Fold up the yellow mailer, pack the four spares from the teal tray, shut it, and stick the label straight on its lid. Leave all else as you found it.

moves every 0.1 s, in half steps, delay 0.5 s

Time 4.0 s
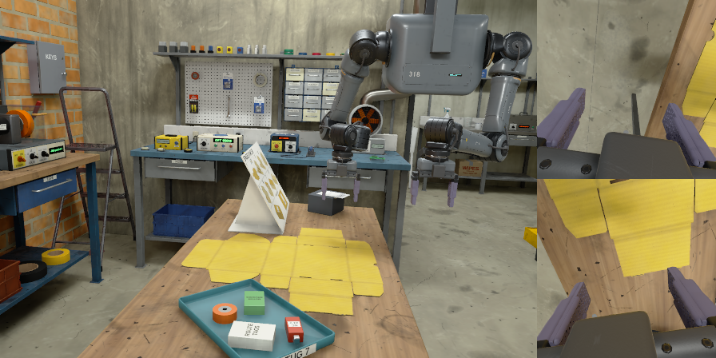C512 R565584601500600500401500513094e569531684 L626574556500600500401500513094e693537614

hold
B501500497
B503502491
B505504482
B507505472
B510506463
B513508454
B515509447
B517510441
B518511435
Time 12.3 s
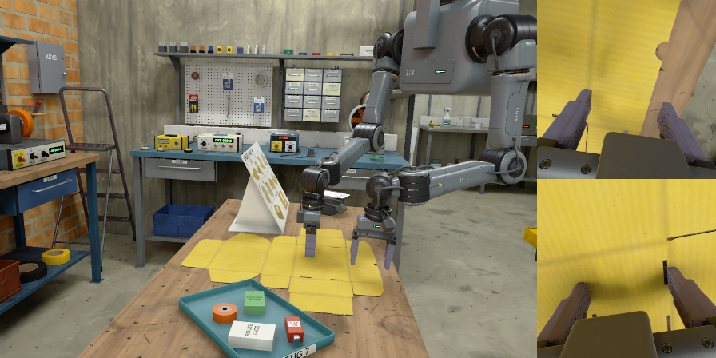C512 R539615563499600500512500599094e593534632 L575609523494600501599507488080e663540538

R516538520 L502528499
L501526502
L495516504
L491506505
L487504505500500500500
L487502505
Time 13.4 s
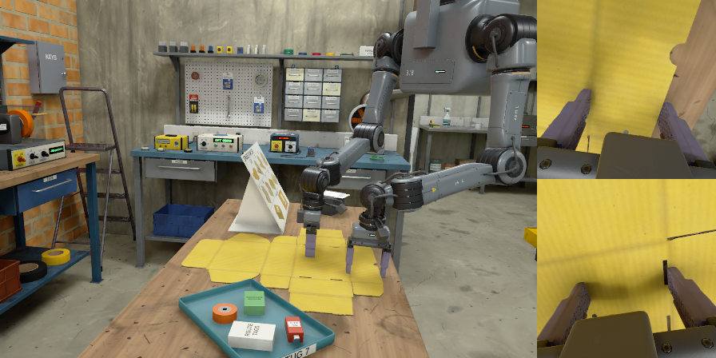C512 R539615563499600500512500599094e593534632 L572615523496600500599504488082e659540533

L476452508501500502500
L460446511502500499500
L447446513500498497500
L431456516500498500507
L420472517501498502500
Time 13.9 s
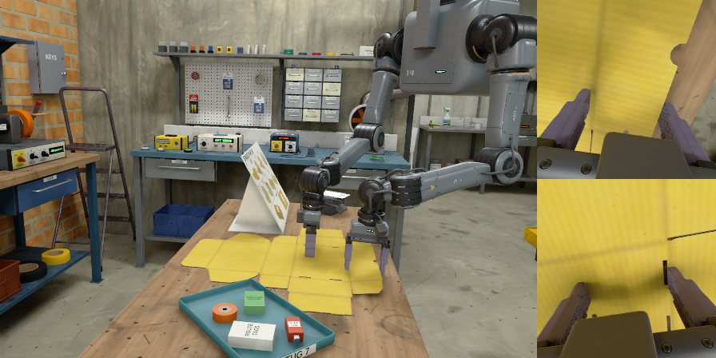C512 R539615563499600500512500599094e593534632 L571611522496600500599504488083e658540535

L414496517
L417522517
L435548515
L459564512
L477574510
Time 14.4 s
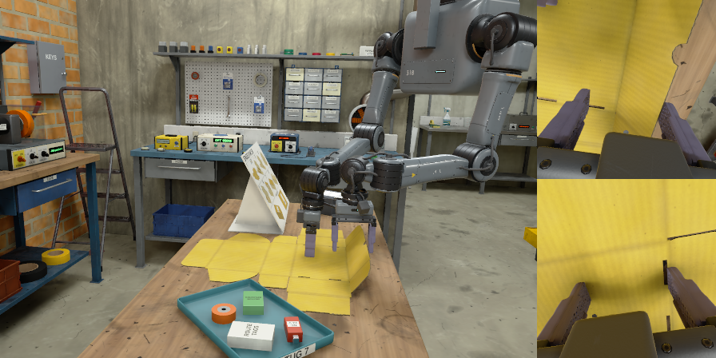C512 R539615563499600500513500599094e593534632 L561598524504600499599496488084e646539542

L495576507
L501562504
L498546504
L512526503
L527504502500500510477
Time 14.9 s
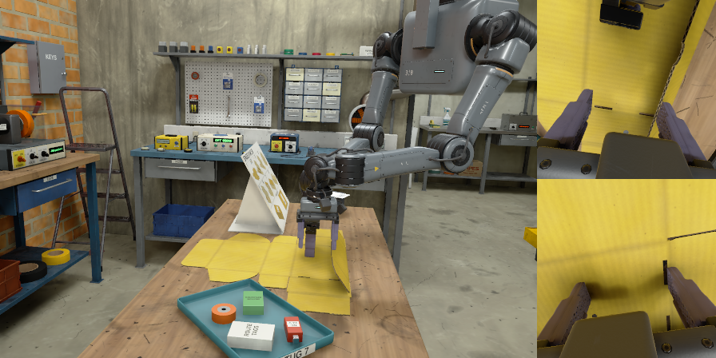C512 R539615563500600500513500599094e594534632 L538600527501600500599499488077e626533535

L547482499
L563466496501500507460
R516538518 L572472495501500507500
L575488495501500512500
L576506494501500517500
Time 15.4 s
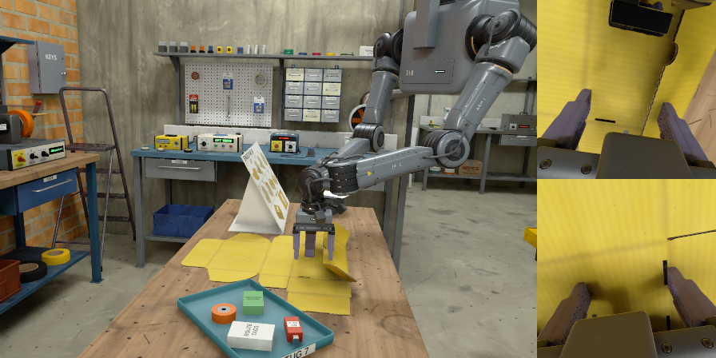C512 R539615563499600500513500599094e594534632 L538606527503600500599497488080e621530531

L572514495502500522500
L559514497502500519500e589510504
L544510501504502515460e566504504
L525506503502502509460e536500500
L513504500501500502460e512500499
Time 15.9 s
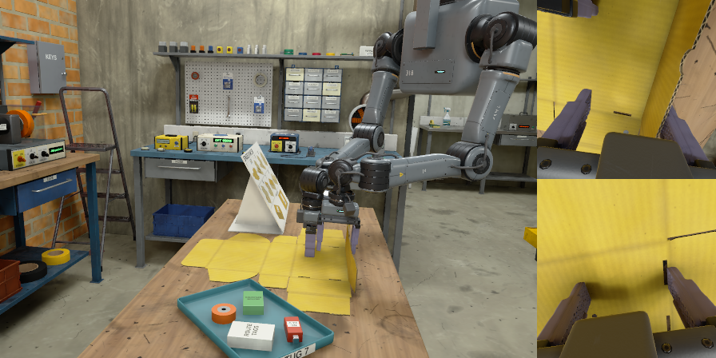C512 R539615563499600500513500599094e593534632 L552600525496600501599504489080e640538537

L507502502500500500471
L505502503
hold
hold
hold
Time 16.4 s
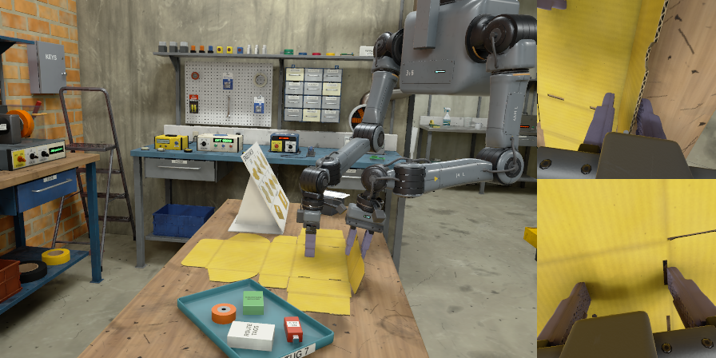C512 R539615563499600500513500599094e593534632 L564602524480598502597520488022e660540537

hold
L507504505
L507506505
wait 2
R513528513
R509516505
R502500496
R496482485
R492472481
R490474485 L503504500
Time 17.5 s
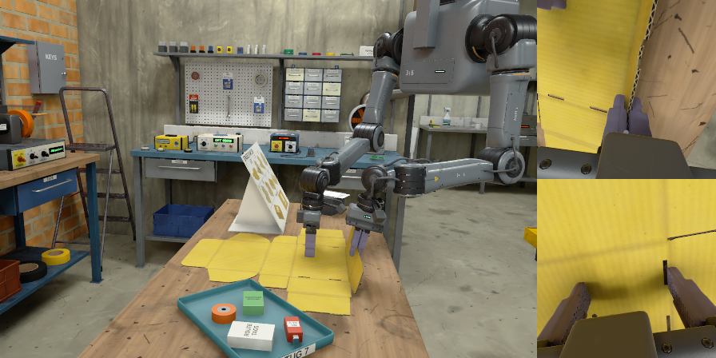C512 R539615563499600500513500599094e593534632 L564602524480598502597520487007e661540536

R496488495500498500500 L508504504502496499500
R505496503500496500500 L515504509502494499500
R514502512500492500500 L524504517502492499500
R518502514500488500500 L533504525502488499500
R522502516500484500500 L541504534500486497500
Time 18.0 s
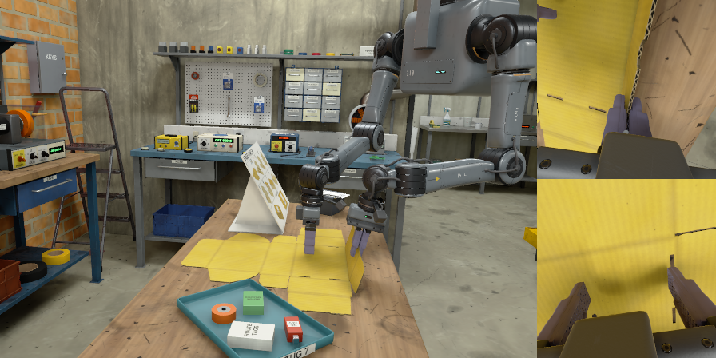C512 R538611560500600500512500599094e592533630 L565602524480598502597520488007e661540536

R525502516500482500500 L547504537502484499500
R529502518502482499500 L549504540502482499500
R529502518500482500500 L552504541502480499500
R529502518499482498500 L550504537502480499500
R528502516500482500500 L547504537500480497500
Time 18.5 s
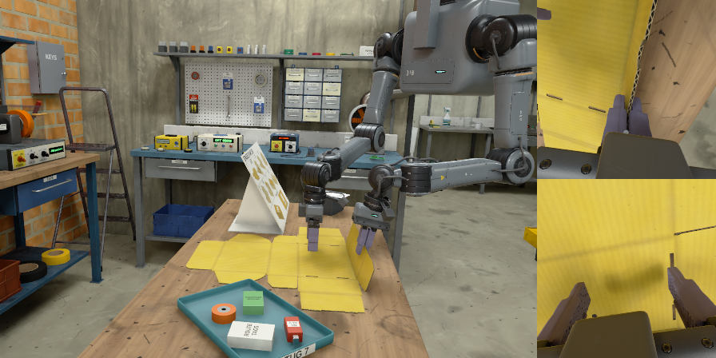C512 R540609562500600500504500600094e594534632 L571602528480598500598520496007e667540537

R524500514500484500500 L541504534500482497500
R520502512500486500500 L537504527502484499500
R515502509500490500500 L524504522502490499500
R511500504 L515504516502494499500
R505500503502498499500
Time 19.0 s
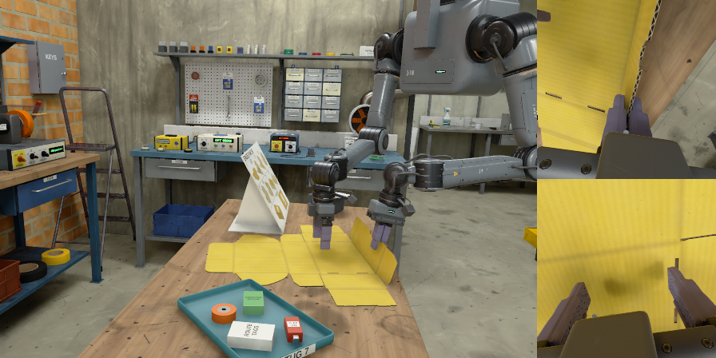C512 R548610567500600500487500599094e599537639 L584602539480598497597520511007e682537533

hold
hold
L501504502502500499533
hold
hold
